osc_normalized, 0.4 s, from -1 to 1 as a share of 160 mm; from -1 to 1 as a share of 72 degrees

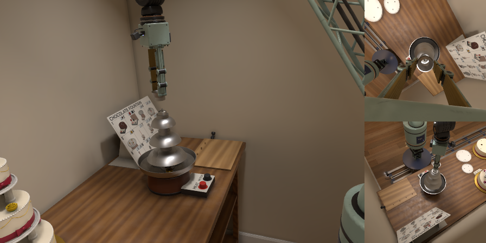R 774 -243 435, 1 0 -100, 71 -70 1, 58. Camera 286 708 665, 37 -87 -33, -93 -36 -7

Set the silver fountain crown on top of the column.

[-0.025, -0.008, -0.135, 0.000, 0.000, 0.000, 0.48]
